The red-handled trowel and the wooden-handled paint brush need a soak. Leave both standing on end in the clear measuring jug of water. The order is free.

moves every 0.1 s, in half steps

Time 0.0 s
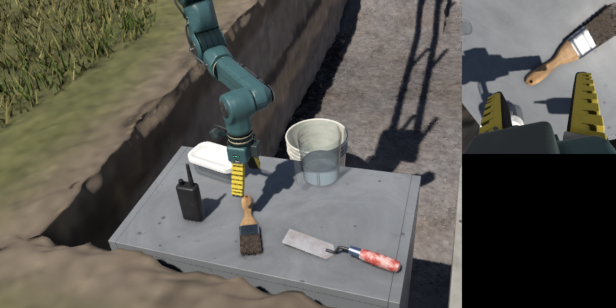C535 R482715516500600500462500407092e464647588

R500500500500500500470
R500500500500494500500
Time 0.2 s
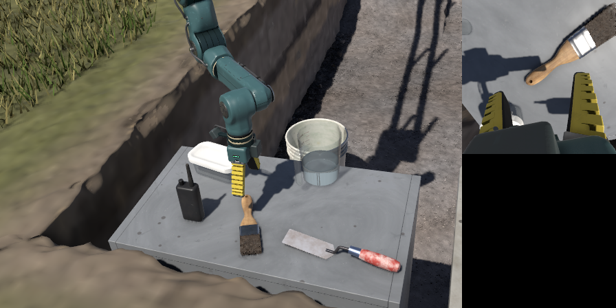C535 R482715516500600500462500407090e464647588

R500500500499486502500
R500500500498478504500
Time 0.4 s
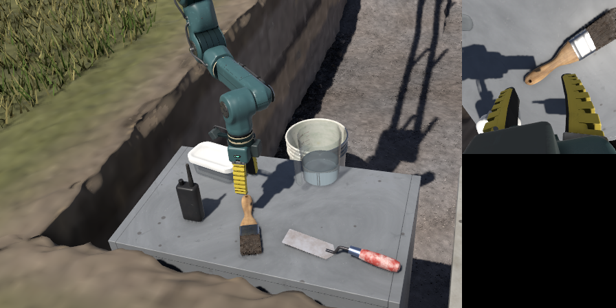C535 R482715516499600499469499405063e464647588

R499500502497468505500
R497500501497464505500
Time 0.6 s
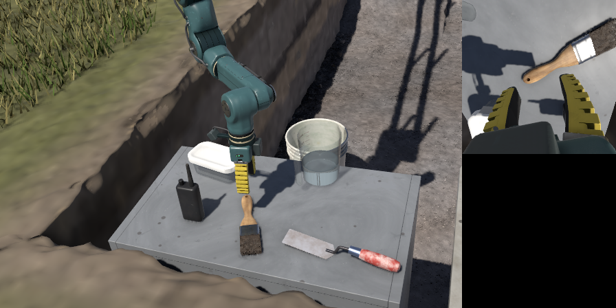C535 R482715516498600499478498403063e464647588

R498500499495462504500
R499500497495462504500
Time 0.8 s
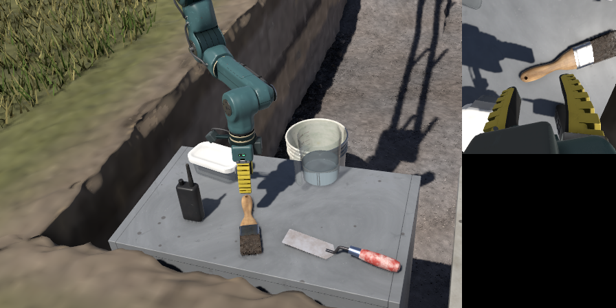C535 R482715516496600496495496400063e464647589

R498500499497464505500
R500500500497464505500
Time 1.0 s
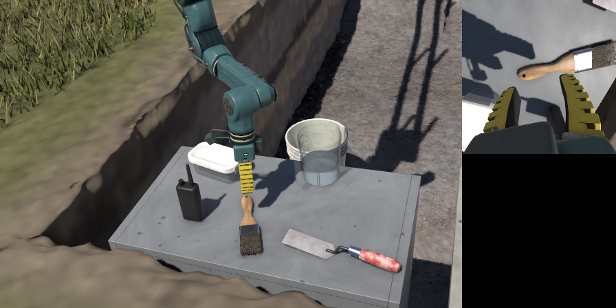C535 R482715516495600495509495401063e464647590

R500500500497462505500
R498500499495462504500
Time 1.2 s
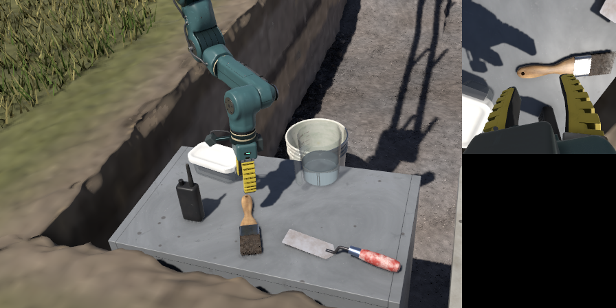C535 R482715516494600493520494402063e463647590

R498498499495464504500
R500500500497464505500
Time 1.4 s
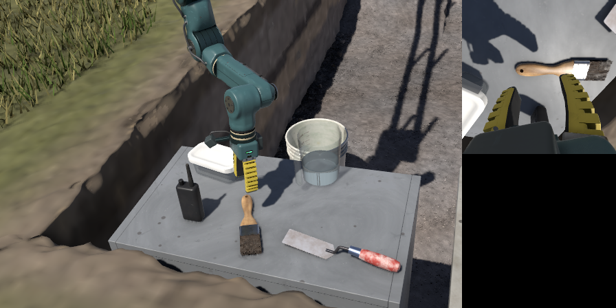C535 R481715516493599490536493407063e462647591

R501500498497464505500
R498500499497464505500
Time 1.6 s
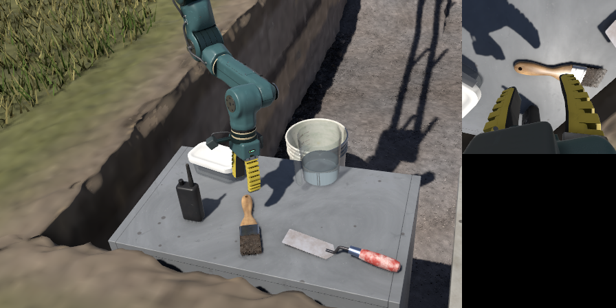C535 R481715515493599488549493413063e462647592

R497500501496462503500
R498500499496462503500
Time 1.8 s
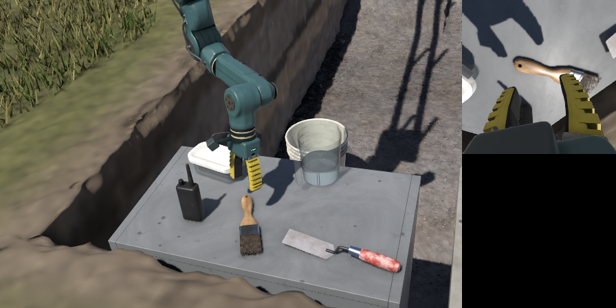C535 R481715515494599486561493421063e461647593

R500500500497464505500
R501498498497464505500
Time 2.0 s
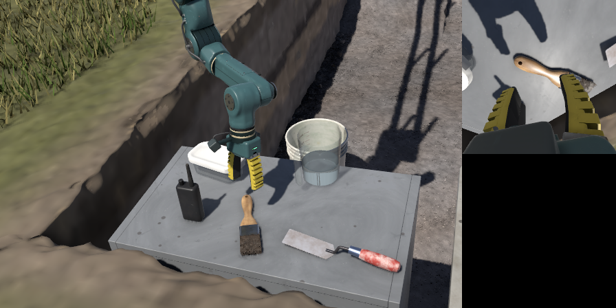C535 R481715515493599485569493428063e461647594

R499500497495464504500
R498500499495464504500
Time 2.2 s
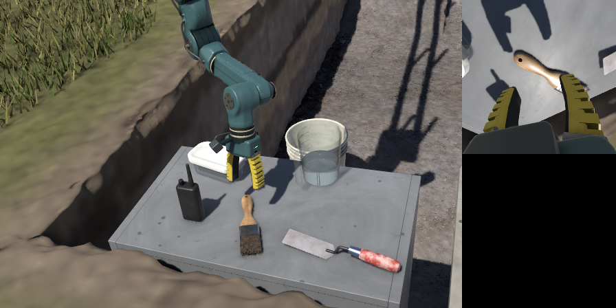C535 R481715515494598482580494441063e460647595

R500500500497462505500
R500500500497462505500
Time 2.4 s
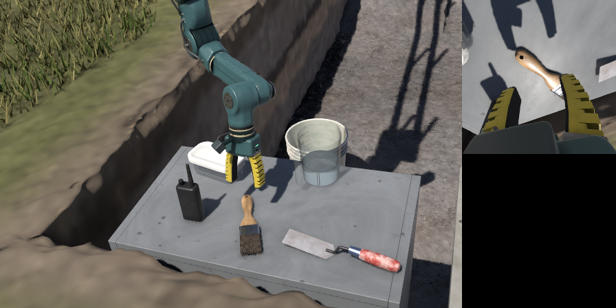C535 R481715515495598480586495450063e460647596

R500500500495464504500
R500500500495464504500
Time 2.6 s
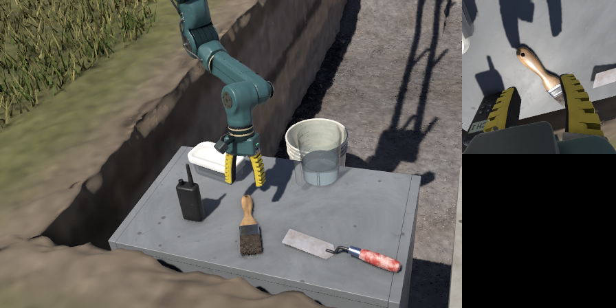C535 R481715515496598478593496462063e459646597

R500500500497464505500
R499504497497464505500
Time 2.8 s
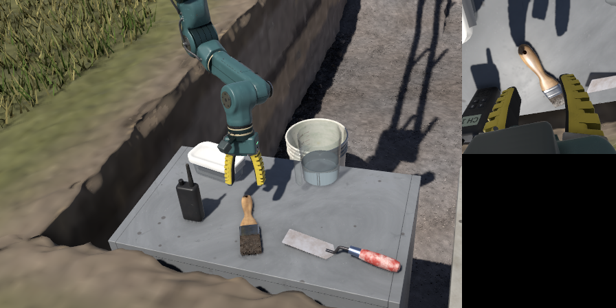C535 R481715515497597477597497476063e458646598

R498508499497462505500
R499514502496468503500
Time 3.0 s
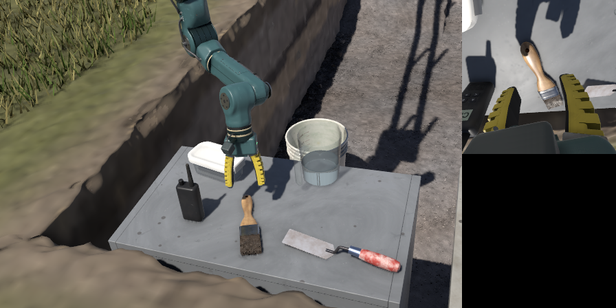C535 R481716515499597475600499493063e458646599

R499518502497476501500
R500514500499486502500
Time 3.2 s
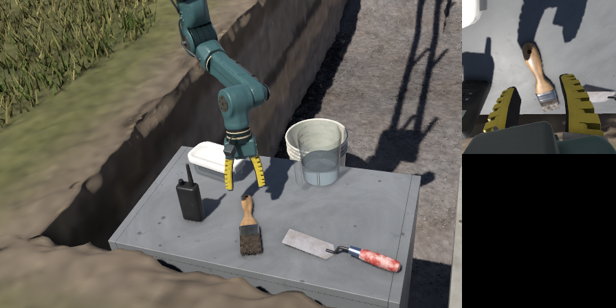C535 R481718515501597474600500501063e458646599

R501506498499494502500
hold
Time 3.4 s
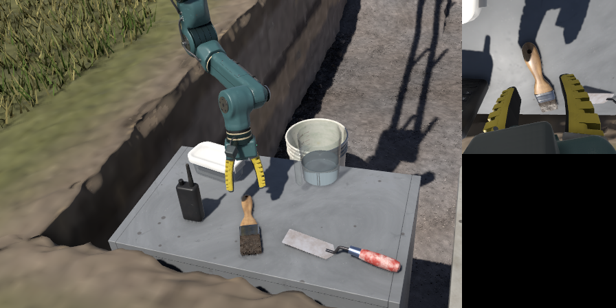C535 R481718515500597474600500502063e458646599

hold
R500504500
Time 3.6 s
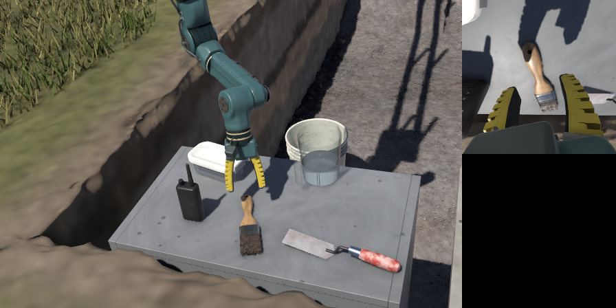C535 R481718515500597474600500502063e458646599

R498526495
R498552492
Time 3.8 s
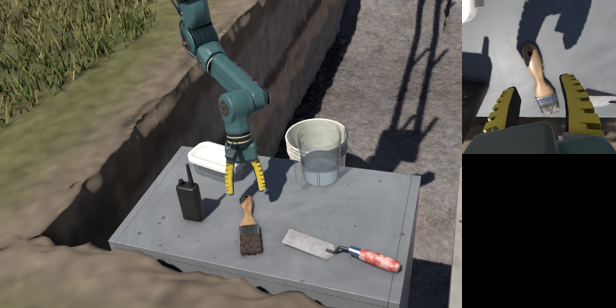C535 R481722514500597474600500502063e458647598

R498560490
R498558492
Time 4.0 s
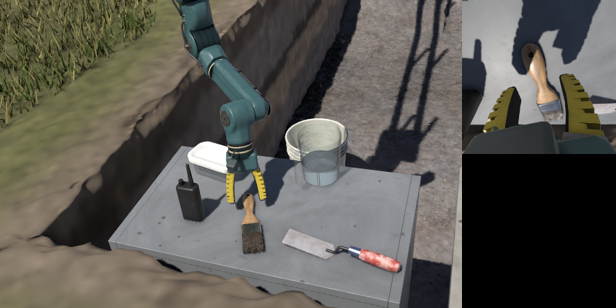C535 R481729513500597474600500502063e460647596

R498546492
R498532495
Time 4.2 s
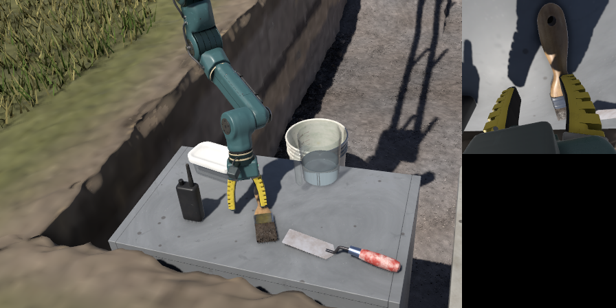C535 R481732512501597474600500502063e461648594

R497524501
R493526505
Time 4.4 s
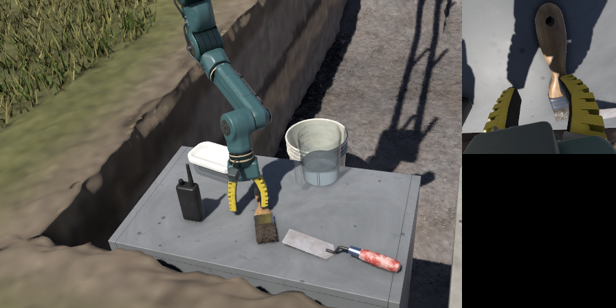C535 R481733511502596473600498502062e462648593

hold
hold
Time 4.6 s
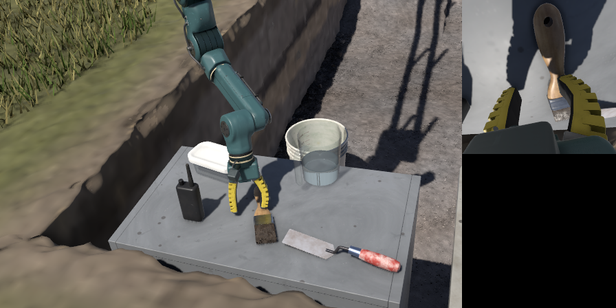C535 R482733511504596473600497502061e462648593

hold
R496486507502500505500
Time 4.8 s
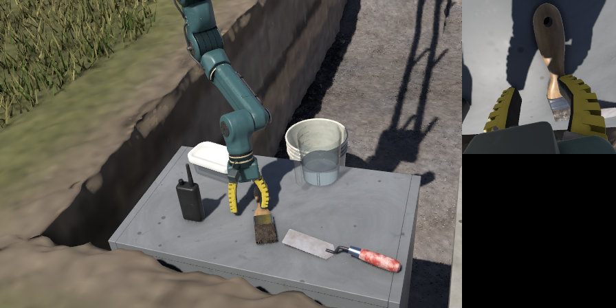C535 R481733511504596473600497502060e462648593

R506456510501500503500
R531454528
